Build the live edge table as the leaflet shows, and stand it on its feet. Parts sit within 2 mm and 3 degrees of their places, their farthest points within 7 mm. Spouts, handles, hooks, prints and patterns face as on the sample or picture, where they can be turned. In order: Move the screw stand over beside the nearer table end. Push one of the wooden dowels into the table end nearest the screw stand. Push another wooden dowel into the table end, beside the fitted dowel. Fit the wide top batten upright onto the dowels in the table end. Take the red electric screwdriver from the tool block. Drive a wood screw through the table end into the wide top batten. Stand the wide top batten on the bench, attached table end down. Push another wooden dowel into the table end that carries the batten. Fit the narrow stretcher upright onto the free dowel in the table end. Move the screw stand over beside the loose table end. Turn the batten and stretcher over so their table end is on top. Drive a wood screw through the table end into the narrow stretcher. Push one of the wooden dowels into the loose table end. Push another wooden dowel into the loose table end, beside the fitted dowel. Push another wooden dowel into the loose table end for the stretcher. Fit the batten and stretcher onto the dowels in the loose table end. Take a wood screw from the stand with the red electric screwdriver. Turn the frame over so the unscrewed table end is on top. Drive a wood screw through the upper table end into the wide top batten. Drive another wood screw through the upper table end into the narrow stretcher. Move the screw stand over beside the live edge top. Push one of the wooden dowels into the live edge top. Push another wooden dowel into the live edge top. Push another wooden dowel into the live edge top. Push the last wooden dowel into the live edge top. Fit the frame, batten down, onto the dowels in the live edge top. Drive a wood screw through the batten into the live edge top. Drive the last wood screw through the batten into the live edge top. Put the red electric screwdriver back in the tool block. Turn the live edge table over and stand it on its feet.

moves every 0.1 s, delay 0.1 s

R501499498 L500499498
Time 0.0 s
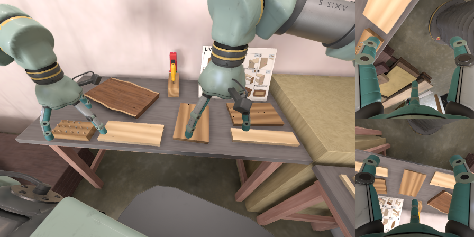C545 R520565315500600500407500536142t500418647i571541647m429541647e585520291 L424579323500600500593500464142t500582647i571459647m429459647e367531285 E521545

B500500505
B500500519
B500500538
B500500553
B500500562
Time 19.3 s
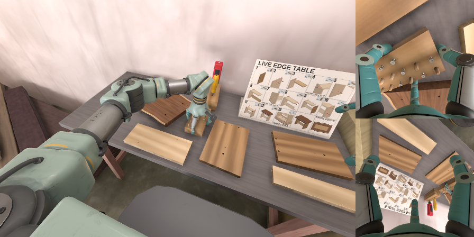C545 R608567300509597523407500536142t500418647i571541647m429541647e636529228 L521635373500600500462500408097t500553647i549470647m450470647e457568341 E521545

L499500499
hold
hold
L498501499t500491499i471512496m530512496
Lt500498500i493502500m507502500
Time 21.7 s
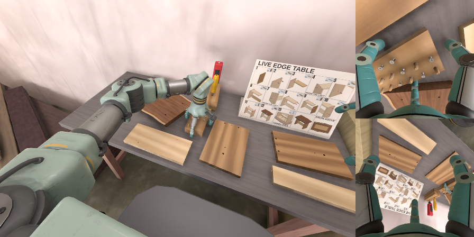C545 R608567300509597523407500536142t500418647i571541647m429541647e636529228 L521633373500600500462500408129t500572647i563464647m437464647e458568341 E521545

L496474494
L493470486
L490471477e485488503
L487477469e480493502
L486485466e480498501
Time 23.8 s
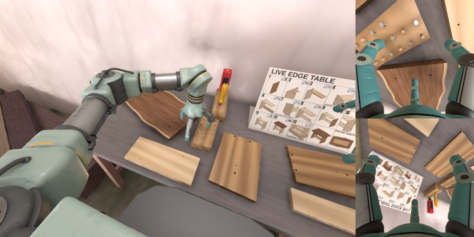C545 R608567300509597522407500536142t500418647i571541647m429541647e637529226 L515621356500600499462499408129t500572647i563464647m437464647e446561340 E521545

B522517501
B510508500
hold
hold
hold
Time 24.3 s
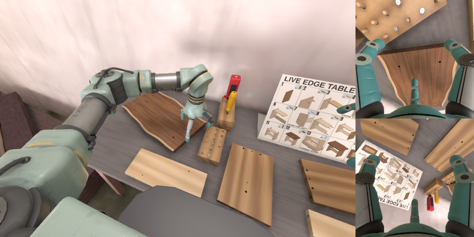C545 R608566299509597523407500536142t500418647i571541647m429541647e636529228 L514620356500600500462500408129t500572647i563464647m437464647e445561343 E521545

hold
hold
hold
hold
hold
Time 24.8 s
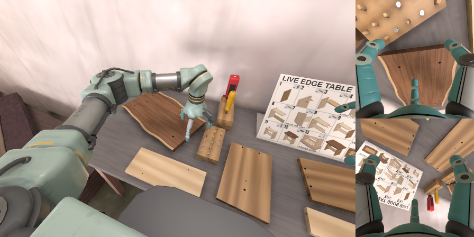C545 R608567300509597522407500536142t500418647i571541647m429541647e636529228 L514621356500600499462499408129t500572647i563464647m437464647e445562342 E521545

R493502500500498500500t500502500i498499500m502499500 L494494498501500500500
R487507506499496499500t500511500i491495500m509495500 L487490499502500499500
R475515513497492499500t500512500i490494500m510494500 L475484500503500499500
R465522519496488498500t500510500i491495500m509495500 L465477500504500498500
R454529524495484498500t500507499i491495499m509495499 L455469500505500498500
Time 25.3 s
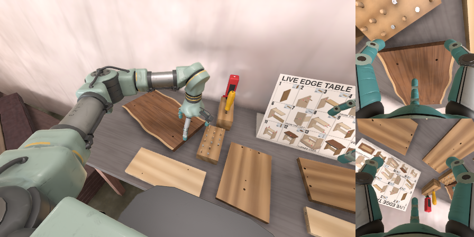C545 R601572304508598520404502528124t500430647i561535647m439535647e634530236 L507616357501600503462503408129t500572647i563464647m437464647e436558342 E521545

R449533527495482498500t500506500i491495500m509495500 L448465499506500497500
R445535528495480499500t500505500i491495500m509495500 L445462498507500497500
R445536528495480499500t500506500i490494500m510494500 L445462498507500497500e444482482
R445536528495480499500t500507500i490494500m510494500 L446462498507500498500e447484479
R446537528495480499500t500508500i490494500m510494500 L447463498507500498500e449487476
